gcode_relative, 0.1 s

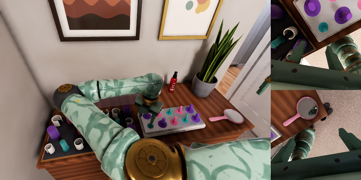R 495 -355 250, 0 0 -100, 0 -100 0, 110. L 354 235 128, 1 0 -100, -45 -89 0, 52. Base. Camera -56 275 638, 77 4 -64, 10 -99 6

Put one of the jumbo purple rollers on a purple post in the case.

T2 G91 G1 X-6.8 Y18.7 Z-5.5
